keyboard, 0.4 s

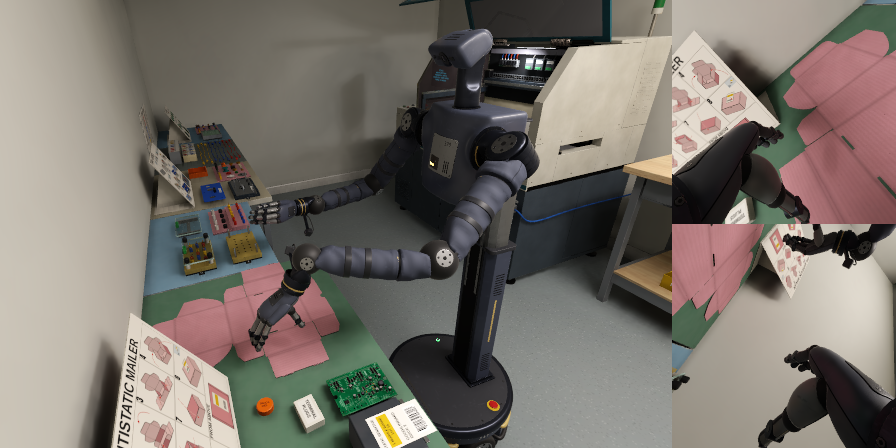R -299 547 1164, -100 -4 1, -1 -19 -98, 96, tips 15 -12 123, 21 106 124, 4 106 125, -13 107 122, -28 104 102. L -175 666 722, 8 100 3, 92 -8 37, 96, tips 15 12 123, 21 -106 124, 4 -106 125, -13 -107 122, -28 -104 102. Base. Camera 1613, -2 45 89, 100 5 0

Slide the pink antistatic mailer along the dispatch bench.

R> d7 f39 s18 k25 e3 l16
